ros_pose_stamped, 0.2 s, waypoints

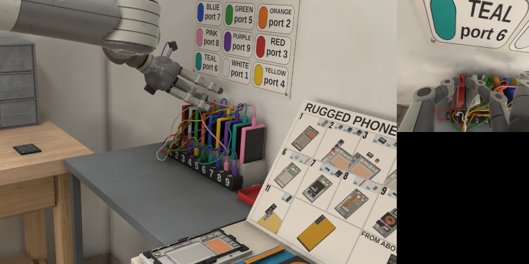R 835 -55 186, 75 -32 -57, -34 -94 8, 9, tips 0 -18 175, 30 123 159, 0 14 177, -30 125 156. Base. Camera -263 -810 473, 80 53 -29, 56 -83 4
pose: {position: {x: 0.8350, y: -0.0552, z: 0.1862}, orientation: {x: 0.876, y: -0.138, z: 0.448, w: 0.115}}
gripper: {position: 0.0092}
thumb: {thumb_x: 0.0000, thumb_y: -0.0180, thumb_z: 0.1750}
index: {index_x: 0.0303, index_y: 0.1230, index_z: 0.1586}
middle: {middle_x: 0.0000, middle_y: 0.0145, middle_z: 0.1766}
ring: {ring_x: -0.0303, ring_y: 0.1251, ring_z: 0.1565}
base: {forward: 0.0000, left: 0.0000, turn_left: 0.000}

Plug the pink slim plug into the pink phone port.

pose: {position: {x: 0.8351, y: -0.0551, z: 0.1855}, orientation: {x: 0.876, y: -0.138, z: 0.448, w: 0.114}}
gripper: {position: 0.0064}
thumb: {thumb_x: 0.0000, thumb_y: -0.0176, thumb_z: 0.1743}
index: {index_x: 0.0303, index_y: 0.1252, index_z: 0.1567}
middle: {middle_x: 0.0000, middle_y: 0.0118, middle_z: 0.1754}
ring: {ring_x: -0.0303, ring_y: 0.1251, ring_z: 0.1560}
